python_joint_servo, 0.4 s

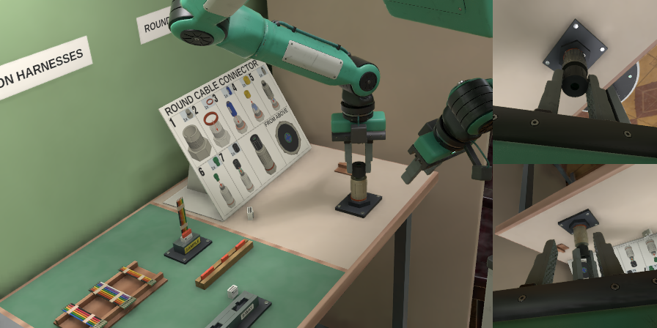R joints -8 28 -79 119 -36 -85 81, 210 -58 955, 56 0 -83, 0 100 0, 45. L joints 61 4 -120 86 59 -60 -121, 381 -57 899, -1 0 -100, -63 -77 1, 29. Torso joints 945. Base. Camera -498 709 1528, 78 -43 -46, -52 -85 -9
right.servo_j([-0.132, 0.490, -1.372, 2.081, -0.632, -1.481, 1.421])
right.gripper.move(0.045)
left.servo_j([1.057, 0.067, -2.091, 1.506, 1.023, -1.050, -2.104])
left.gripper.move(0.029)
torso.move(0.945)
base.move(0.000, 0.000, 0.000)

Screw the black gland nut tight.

left.servo_j([1.106, 0.036, -2.161, 1.508, 1.056, -0.995, -2.466])
left.gripper.move(0.021)
